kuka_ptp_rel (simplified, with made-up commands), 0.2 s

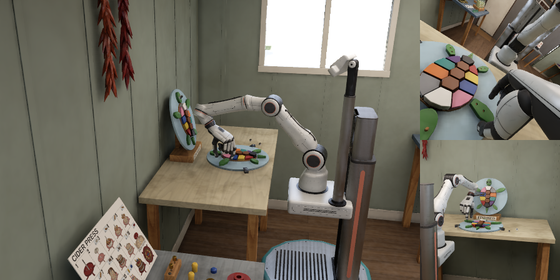R joints 10 37 69 -56 143 123, 567 -116 62, 0 0 -100, -99 16 0, 42, tips 22 23 176, 22 110 178, 9 62 104, -14 57 91, -31 56 82. Torso joints 377. Base. Camera 212 2207 1032, 17 -92 -35, -98 -19 1

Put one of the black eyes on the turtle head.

PTP_REL {A1 -0.01, A2 -0.49, A3 -1.24, A4 -3.00, A5 3.79, A6 -3.01}
SET_middle({middle_x 0.0, middle_y -0.2, middle_z 1.1})
SET_ring({ring_x 0.1, ring_y 0.0, ring_z 1.7})
SET_little({little_x 0.7, little_y -0.1, little_z 1.8})
